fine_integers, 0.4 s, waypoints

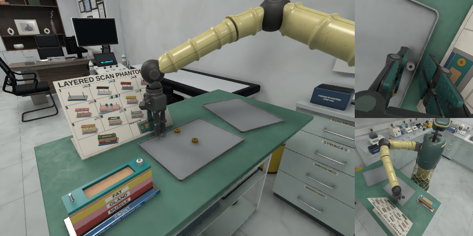R 838 -133 57, 1 0 -100, 97 -25 1, 28. Camera 404 385 431, 48 -75 -44, -85 -53 -2
83790,-13309,5749,24789,19210,59,2788

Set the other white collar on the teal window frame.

83103,-13688,5532,20209,23931,46,2789
